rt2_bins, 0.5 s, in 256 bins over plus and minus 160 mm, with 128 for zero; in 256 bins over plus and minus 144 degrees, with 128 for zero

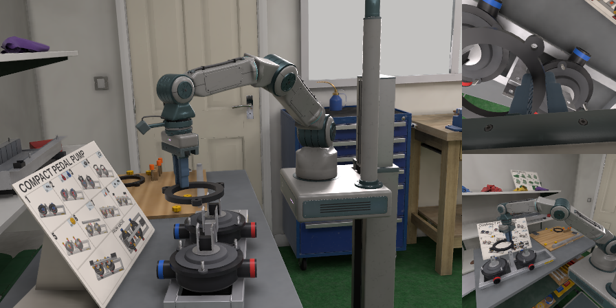R 504 491 1079, 0 0 -100, 47 -88 0, 15. Base. Camera 434 1627 1399, -5 -97 -22, -100 6 -4

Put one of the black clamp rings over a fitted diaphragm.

0 104 181 74 128 128 121 255 128 128 128
